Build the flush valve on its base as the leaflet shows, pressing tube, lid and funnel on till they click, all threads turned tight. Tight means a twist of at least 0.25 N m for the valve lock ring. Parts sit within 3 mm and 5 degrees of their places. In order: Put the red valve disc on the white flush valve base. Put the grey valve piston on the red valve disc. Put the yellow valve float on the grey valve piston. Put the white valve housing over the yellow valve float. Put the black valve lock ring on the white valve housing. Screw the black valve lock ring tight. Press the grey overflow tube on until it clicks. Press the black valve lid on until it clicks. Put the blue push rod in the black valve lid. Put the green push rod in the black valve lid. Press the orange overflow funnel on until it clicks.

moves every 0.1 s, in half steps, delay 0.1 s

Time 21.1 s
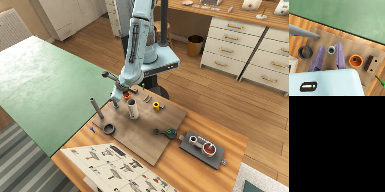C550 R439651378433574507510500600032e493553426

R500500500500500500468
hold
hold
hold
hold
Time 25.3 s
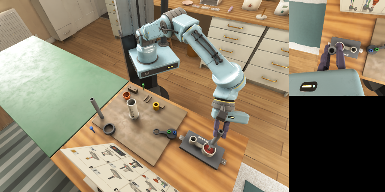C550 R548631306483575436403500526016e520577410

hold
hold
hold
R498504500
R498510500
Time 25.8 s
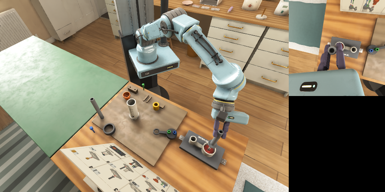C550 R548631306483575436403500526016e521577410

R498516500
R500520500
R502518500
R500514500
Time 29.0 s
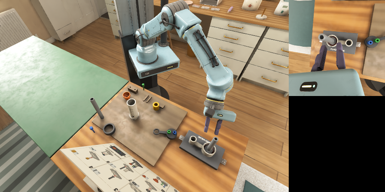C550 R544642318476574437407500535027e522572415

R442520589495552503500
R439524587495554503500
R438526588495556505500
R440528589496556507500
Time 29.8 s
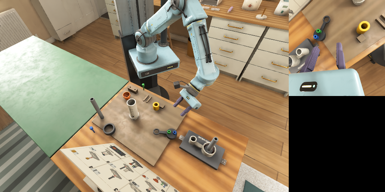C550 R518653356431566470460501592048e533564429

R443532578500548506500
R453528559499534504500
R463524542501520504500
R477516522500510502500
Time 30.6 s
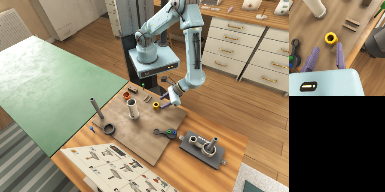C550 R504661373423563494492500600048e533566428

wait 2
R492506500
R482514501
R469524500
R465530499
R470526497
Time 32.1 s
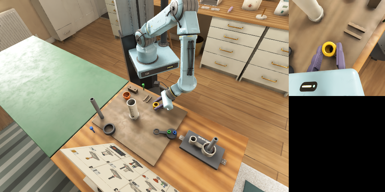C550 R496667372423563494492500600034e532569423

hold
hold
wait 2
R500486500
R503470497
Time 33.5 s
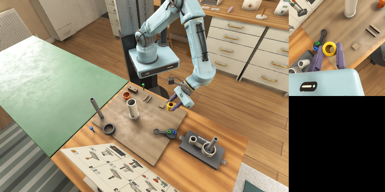C550 R513645353428563471462499593033e531563430

R571462420498464500500
R573462420500464500500
R575466419500462500500
R573470422500464498500
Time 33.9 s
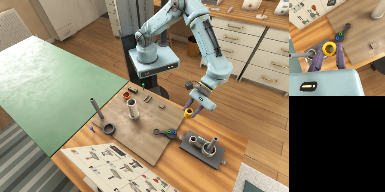C550 R529636335438563453439499579033e533566427

R573474422500466498500
R568480425498470500500
R553492441498480500500
R536504462500490498500
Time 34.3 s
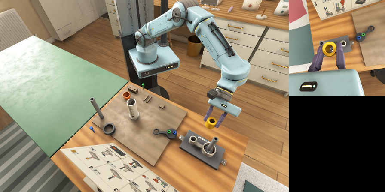C550 R545630319452563439421499561033e534574420

R516512480
R504512493
R502508500
hold
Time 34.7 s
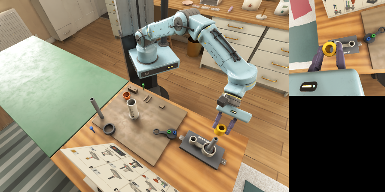C550 R550631313455563437418500558033e536580416

hold
hold
hold
R491502490
R484502479
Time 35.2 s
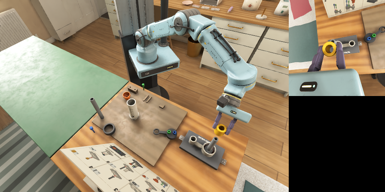C550 R550632313455563437418500558033e536580416

R483502473
R486502479
R491510488
R497518495
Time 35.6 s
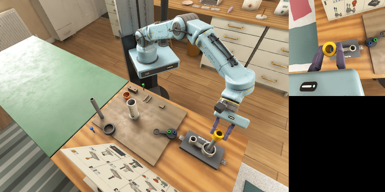C550 R546633308455563437419500558033e534584413

R500520500
R500518500
hold
R500504500500500502500
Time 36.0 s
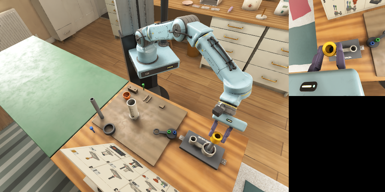C550 R546637308455563437418500558033e534585412

hold
hold
R500510500
R500526500
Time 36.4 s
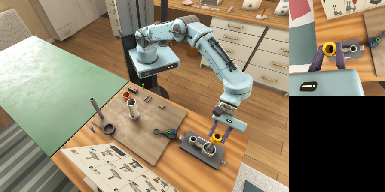C550 R546637308455563437418499558033e534585412

R500546500
R500558500
R500566500
R500568500
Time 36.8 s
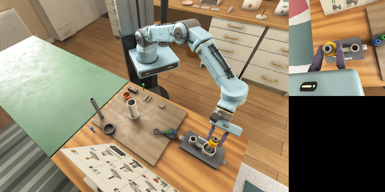C550 R546647308455563437418499558033e536589411

R500560498
R500546500
R500530500
R500518500
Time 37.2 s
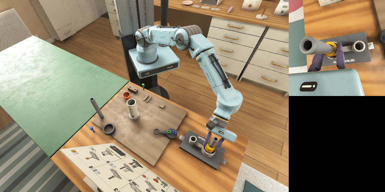C550 R546659308455563437418499558033e538595409

hold
hold
hold
R500504500500500500510
hold
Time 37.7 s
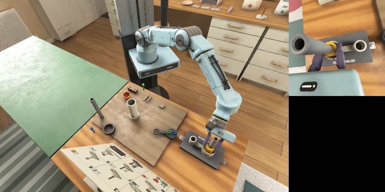C550 R546660308455563437418500558033e538596409

hold
hold
hold
hold
R505490511
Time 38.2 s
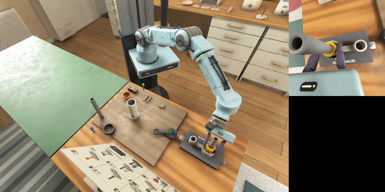C550 R546661308455563437418500558043e538596409

R508480523500498500500
R509466535500492500500
R504458542502484500500
R496456542504470499500e467410539
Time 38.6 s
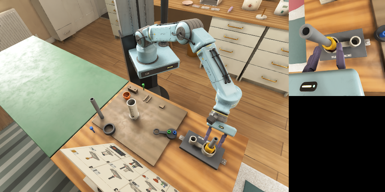C550 R548656314458563435416500554043e539589412

R487460538506454499515
R481468532505446497500
R481474530505444497500
R478476528506446499500
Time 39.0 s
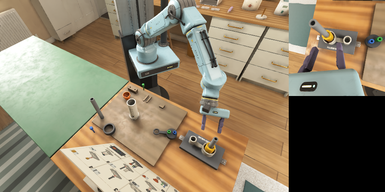C550 R545647322483566426402500522057e529569421

R477476531506446500500
R473474532506444500500
R468476529506444500500
R462476530506446500500
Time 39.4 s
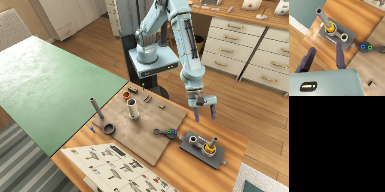C550 R540642329514569429402499480058e517558427

R459476533506444500500
R452476533505444503500
R446478532503446503500
R442478531502446501500
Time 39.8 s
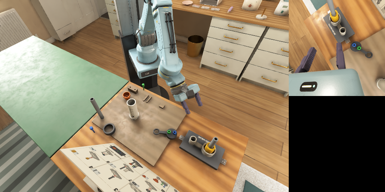C550 R530636336540572443419499442058e504551431

R436478531502444501500
R427482529502444500500
R420482528500444498500
R412486526499444496500
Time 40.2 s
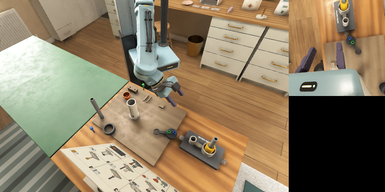C550 R516632344559573465449500414058e491550431

R404490522499444494500
R399496517498446492500
R394502512497448488500
R392510506499450486500
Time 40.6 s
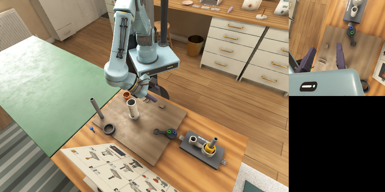C550 R495630349572569492489500401058e477554425

R391520501500452484500
R396528495502458483500
R403536491502466485500
R428540491501478489500
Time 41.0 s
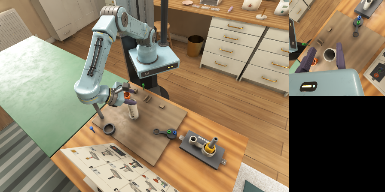C550 R472634350578560518522501403058e458570414

R454540491500490494500
R482528494500496498500
R500516498
hold
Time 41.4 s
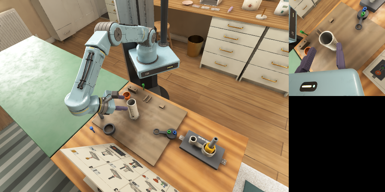C550 R464641348578557525530500405058e449583409

hold
hold
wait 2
R502494500500506502500
R504486499499514502500
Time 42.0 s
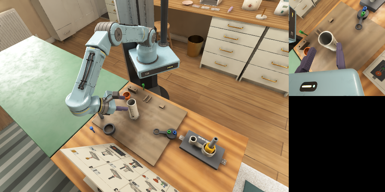C550 R465641348578557524530500405058e450583408

R508484498500528506500
R508486498500542510500
R510488500499550511500
R508490500499552513500
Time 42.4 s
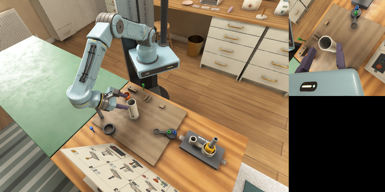C550 R466639348579560512514501401058e454574413

R508492500501554512500
R510494500503554512500
R508496500505554511500
R508496500504554509500
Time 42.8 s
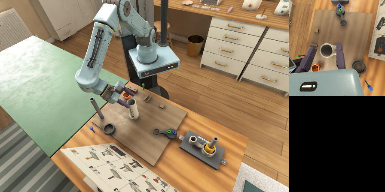C550 R468637348570568478469500405058e463560423

R509496502504554507500
R509496504506554507500
R509498504506554507500
R507500504505554505500
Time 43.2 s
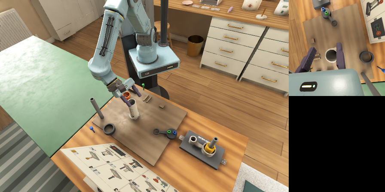C550 R470636348551573455433501425058e473550431

R508500506505556503500
R508498506503556503500
R508498506502554501500
R508500506502554500500
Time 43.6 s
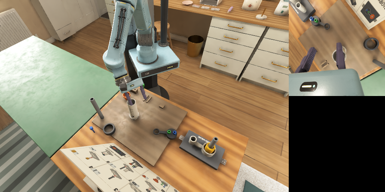C550 R472636349527576441409500459058e482545438

R508502506502556500500
R506500509500556502500
R507500511498554500500
R508500508496554501500
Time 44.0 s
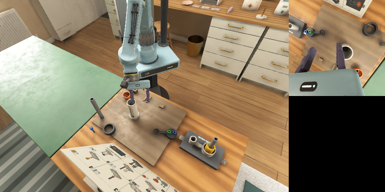C550 R473636351500577436400500501058e490542443

R506502509496556501500
R507504511497556503500
R507502513495554503500
R509502512493554504500
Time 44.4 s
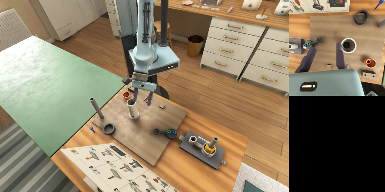C550 R475636353472575439409501542058e497542444

R507504513493554506500
R505506513494554508500
R505504513494554508500
R506506515494554510500
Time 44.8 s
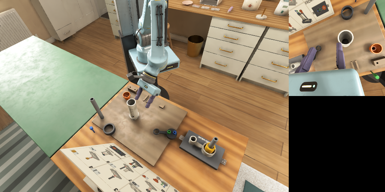C550 R476637356447570452434501575058e505545441

R504508516497554511500
R504508516497554511500
R500510516497552511500
R498512517499550513500
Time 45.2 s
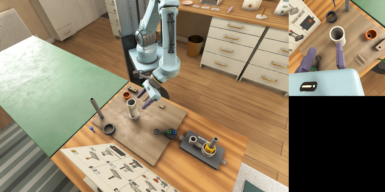C550 R477638360427564476470501595058e514552434

R495512512500542510500
R492512508500530508500
R489508507499518504500
R490506502500508502500
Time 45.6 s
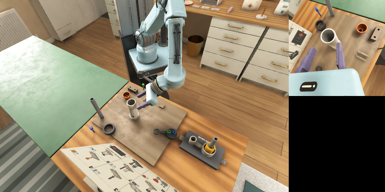C550 R476641363419558500501501600058e519559426

hold
hold
R500500500
hold
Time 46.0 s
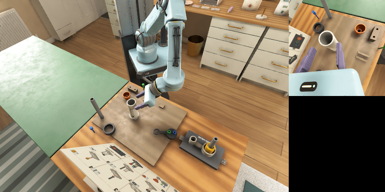C550 R475642363418557503504500600058e519560425

hold
R492506500
R481512499
R468520498
R465526499
R468522498
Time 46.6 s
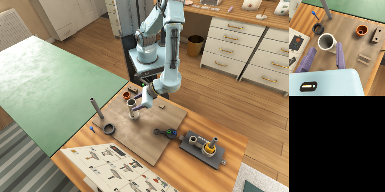C550 R471644363418557503504500600058e518561423

R481514497
R491506498
hold
hold
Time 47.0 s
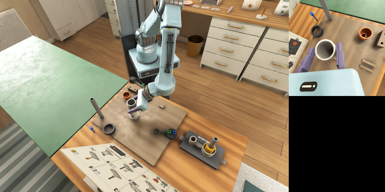C550 R466648362418557503504500600058e516563421

R500500500500500500460
R500500500500500500460
R500500500500500500460
R500500500500500500460
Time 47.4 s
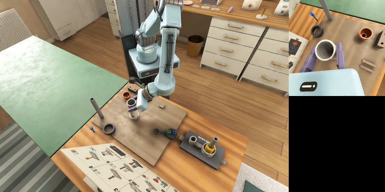C550 R466648362418557503504500600044e516563421

R500500500500500500490
R500500500502500500490
R500500500502500500490
hold
